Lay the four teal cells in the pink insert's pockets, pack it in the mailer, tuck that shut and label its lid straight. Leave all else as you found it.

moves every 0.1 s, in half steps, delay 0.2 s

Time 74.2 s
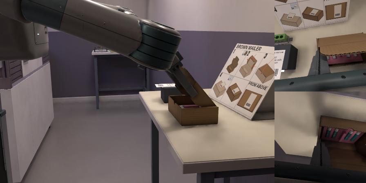C511 R549557517563577508489500599002e507508427 L543557565563577507513499401002e480485640

R490514497504500480500 L491514498502498481500
R490512497503500484500 L491510498503500484500
L494506498
hold
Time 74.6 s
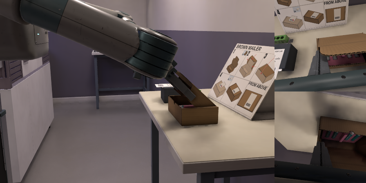C511 R548559517570571509489499599002e505512427 L542559565570571508513498401002e478491639

hold
hold
hold
hold
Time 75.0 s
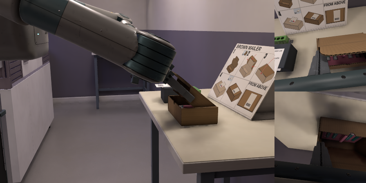C511 R548560517573568509489499599002e505513427 L542560565573568508513499401002e478492639

hold
L498498499
L500500500
hold
hold
L500500500500498500500
hold
hold
R497498497502500501510
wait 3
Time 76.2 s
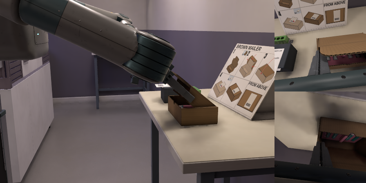C511 R547560517572568509489499599012e504513426 L542560565573568508513499401002e478492639

hold
R491490498e507488501
R483482496e511476499 Le505494497
R469468493503500503500e516460493
R461462491508500506500e512462482
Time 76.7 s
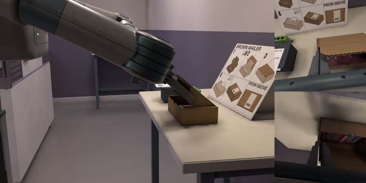C511 R547560517572569509489499599012e505512426 L542560565573568508513499401002e478492639

R466466488519498515500e501470457
R476476485528498526508
R488484483536498532500
R491488482539498535500
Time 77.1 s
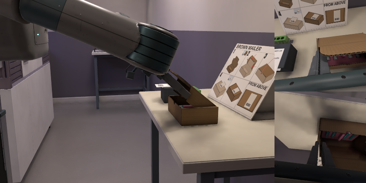C511 R542555515568572515489491599013e506507421 L542560565573568508513499401002e478491639

R494490482542498534500
R493488484542496534500
R493488484542496534500
R493488484540496536500e461492419
